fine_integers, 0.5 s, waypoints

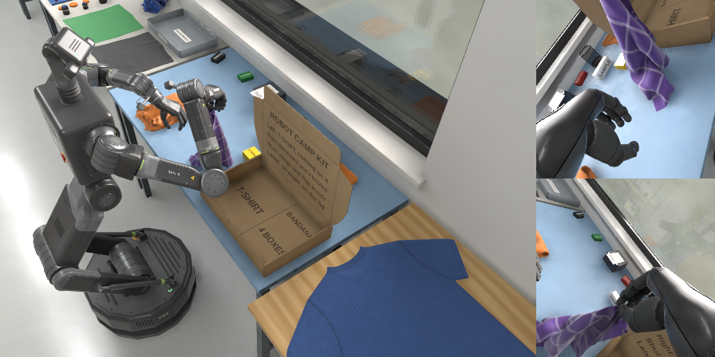R 431 -115 321, 15 9 -98, 85 50 17, 0, tips 16 48 121, 23 58 125, 5 55 124, -13 51 121, -28 54 110. L 353 93 122, 0 -1 -100, -77 64 -1, 32, tips 15 -24 124, 21 -70 126, 4 -70 125, -13 -71 121, -27 -73 109. Base. Camera -170 -1322 1385, 39 55 -74, 82 -57 1
43129,-11481,32126,15131,26463,2351,0,1613,4826,12102,2282,5754,12545,458,5546,12364,-1254,5137,12146,-2758,5354,10964,35261,9309,12200,-13364,28429,-106,3170,1464,-2360,12430,2115,-7028,12552,407,-7030,12531,-1285,-7121,12129,-2747,-7321,10889,0,0,0

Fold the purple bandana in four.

44426,-9201,36677,14749,26454,2800,0,1917,6943,10874,1939,3969,11810,493,4934,12061,-1254,5130,12147,-2750,5351,10965,35275,9324,12193,-13364,28429,-118,3222,1478,-2336,12433,2112,-7072,12551,410,-7074,12528,-1282,-7128,12126,-2757,-7314,10868,-5,21,0
